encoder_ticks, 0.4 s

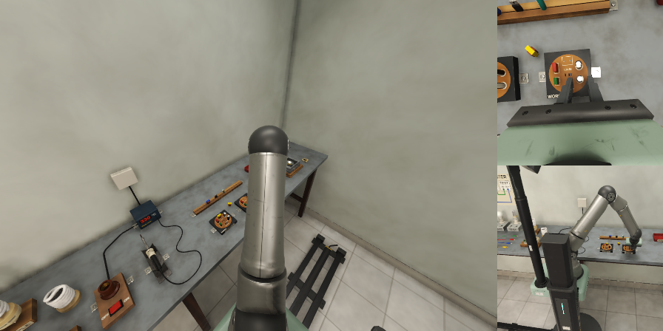R joints 51 37 -7 113 70 30 -118, 410 -393 838, 50 0 -87, 0 -100 0, 27. Torso joints 495. Base. Camera -8 86 1522, 56 -59 -58, -73 -68 0
2630,2471,1972,3337,2846,2392,702,27,495,0,0,2048

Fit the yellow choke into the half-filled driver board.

2605,2442,1951,3340,2804,2399,750,27,495,0,0,2048
